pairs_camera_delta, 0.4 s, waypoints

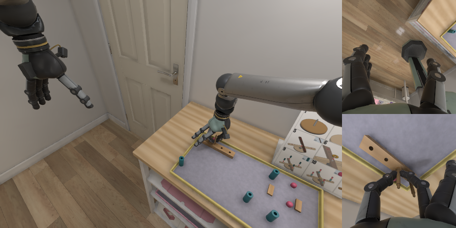R 210 124 725, 0 77 64, -99 8 -10, 2, tips 0 -12 145, 23 99 132, 0 8 146, -23 99 132. L -316 -36 448, 0 77 64, 99 7 -9, 126, tips 0 76 145, 23 -74 147, 0 -74 147, -23 -74 147. Base. Camera 612, 0 -77 -64

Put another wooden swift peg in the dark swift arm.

R: position x=+5 y=-27 z=-24 grip=-2 thumb thumb_x=+0 thumb_y=+15 thumb_z=-7 index index_x=+0 index_y=-10 index_z=+7 middle middle_x=+0 middle_y=-22 middle_z=-13 ring ring_x=+0 ring_y=-10 ring_z=+8 | L: position x=+0 y=+0 z=+0 rotation rx=+0.1 ry=+0.0 rz=+0.0 | base forward=+0 left=+0 turn_left=+0.0
